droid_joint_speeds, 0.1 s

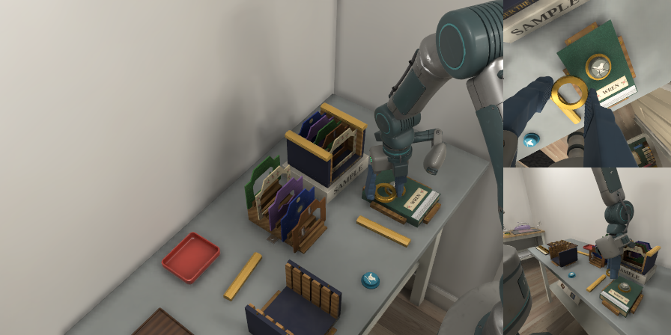R joints 21 43 110 -12 28 -156, 496 -202 81, -5 -8 -100, -56 -82 10, 55. Torso joints 252. Base. Camera -78 592 1159, 58 -38 -72, -61 -79 -8

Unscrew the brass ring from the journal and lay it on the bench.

[-0.48, -0.18, 0.44, 0.01, -0.17, 0.55, 0.50, 0.000, 0.000, 0.000, 0.00]
